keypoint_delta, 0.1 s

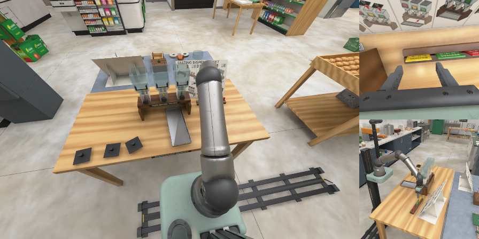R 190 646 722, 0 100 5, 100 0 7, 70. Base. Camera 740, 0 80 60, 100 0 0

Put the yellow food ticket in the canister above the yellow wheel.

R500511501500500499500500501
